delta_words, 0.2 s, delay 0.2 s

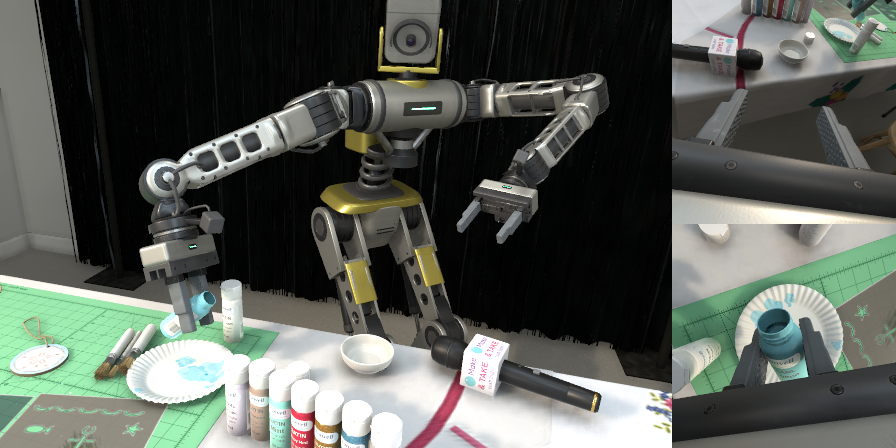R -193 389 650, 26 91 -33, -38 -21 -90, 31. L 283 322 886, -61 42 -67, -74 0 67, 70. Camera 481, 1 34 94, 100 -3 0

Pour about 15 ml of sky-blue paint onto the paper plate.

R left 44 down 19 near 12 tipnear 2 cw 6 tipleft 6 close 4 L right 0
